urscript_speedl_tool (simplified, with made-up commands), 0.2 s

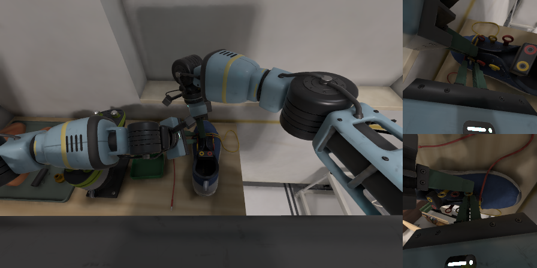R 2 450 331, 18 92 -36, -17 39 90, 4. L -31 458 317, 47 72 51, 24 45 -86, 14. Base. Head 0 54. Camera 1349, 0 81 59, 100 0 0

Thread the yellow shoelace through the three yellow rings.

right: speedl(in_tool([0.002, 0.000, -0.001, 0.00, 0.00, 0.00]), a=5)
right: rq_move(255)
left: speedl(in_tool([-0.001, 0.001, 0.002, 0.00, 0.04, -0.02]), a=5)
left: rq_move(255)
set_base([0.000, 0.000, 0.00])
set_head([0.00, 0.00])
